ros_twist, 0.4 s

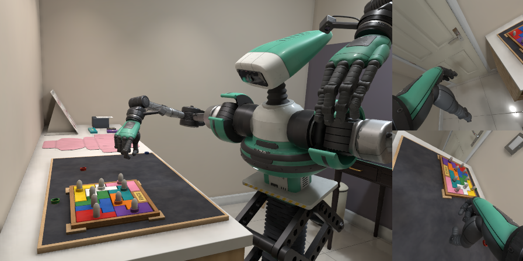R 430 -361 72, 1 0 -100, 77 63 0, 19, tips 17 23 106, 17 70 108, 7 44 74, -9 40 66, -22 40 59. L 402 348 308, 0 0 -100, -100 0 0, 96, tips 15 12 123, 21 -106 124, 4 -106 125, -13 -107 122, -28 -104 102. Base. Camera 902 573 348, -63 -76 -16, -77 63 4

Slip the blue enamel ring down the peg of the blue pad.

right_twist: {linear: {x: -0.153, y: -0.184, z: 0.000}, angular: {x: 0.00, y: 0.00, z: 0.00}}
right_gripper: {position: 0.019}
right_thumb: {thumb_x: 0.000, thumb_y: 0.000, thumb_z: 0.000}
right_index: {index_x: 0.000, index_y: 0.000, index_z: 0.000}
right_middle: {middle_x: 0.000, middle_y: 0.000, middle_z: 0.000}
right_ring: {ring_x: 0.000, ring_y: 0.000, ring_z: 0.000}
right_little: {little_x: 0.000, little_y: 0.000, little_z: 0.000}
left_twist: {linear: {x: 0.000, y: 0.000, z: 0.000}, angular: {x: 0.00, y: 0.00, z: 0.00}}
left_gripper: {position: 0.096}
left_thumb: {thumb_x: 0.000, thumb_y: 0.000, thumb_z: 0.000}
left_index: {index_x: 0.000, index_y: 0.000, index_z: 0.000}
left_middle: {middle_x: 0.000, middle_y: 0.000, middle_z: 0.000}
left_ring: {ring_x: 0.000, ring_y: 0.000, ring_z: 0.000}
left_little: {little_x: 0.000, little_y: 0.000, little_z: 0.000}
cmd_vel: {linear: {x: 0.000, y: 0.000}, angular: {z: 0.000}}
